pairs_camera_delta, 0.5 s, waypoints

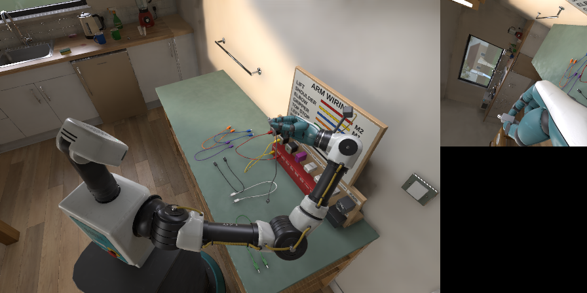R 170 -73 743, -100 -4 -9, -5 -52 85, 1, tips 17 35 124, 16 58 125, 7 45 63, -10 43 56, -22 42 51. Base. Camera 1039, -6 -69 -72

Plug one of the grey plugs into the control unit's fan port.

position x=-41 y=+34 z=+21 rotation rx=-5.0 ry=+2.2 rz=-12.0 grip=-1 thumb thumb_x=+1 thumb_y=+11 thumb_z=-3 index index_x=+2 index_y=-11 index_z=-4 middle middle_x=+0 middle_y=+0 middle_z=+0 ring ring_x=+0 ring_y=+0 ring_z=+0 little little_x=+1 little_y=-1 little_z=+1 | base forward=+0 left=-1 turn_left=+0.0
